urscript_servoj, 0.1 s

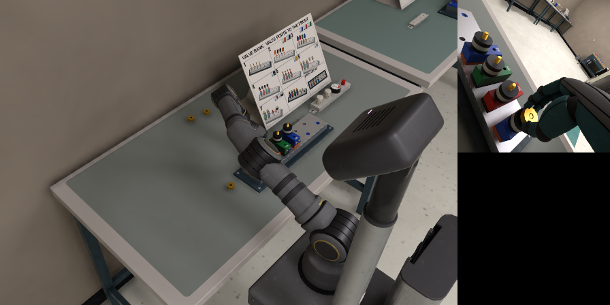R joints -8 63 -52 56 14 99 125, 481 -197 118, 0 -2 -100, -92 -39 1, 16, tips 9 26 103, 21 52 104, 6 57 105. Torso joints 585. Base. Camera -187 634 1173, 48 -51 -71, -72 -69 0
servoj([-0.1474, 1.0995, -0.9054, 0.9843, 0.2519, 1.7278, 2.1796])
rq_move(204)
set_thumb([0.009, 0.026, 0.103])
set_index([0.021, 0.052, 0.104])
set_middle([0.006, 0.057, 0.105])
set_torso([0.585])
set_base([0.000, 0.000, 0.0000])

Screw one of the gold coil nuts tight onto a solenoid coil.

servoj([-0.1461, 1.0933, -0.9032, 0.9894, 0.2535, 1.7285, 2.1781])
rq_move(252)
set_thumb([0.016, 0.037, 0.101])
set_index([0.020, 0.048, 0.103])
set_middle([0.005, 0.049, 0.103])
set_base([0.000, 0.000, 0.0001])
